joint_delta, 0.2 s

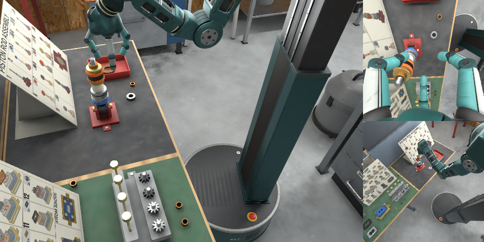R joints -12 19 113 -18 -95 -159, 501 53 1065, 0 0 -100, -96 29 0, 70, tips 0 -43 152, 38 22 152, -37 21 152. Torso joints 826. Camera 340 833 1609, -6 -68 -73, -100 4 4

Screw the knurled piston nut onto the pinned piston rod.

R532427498538585473501t500500500i500500500m500500500
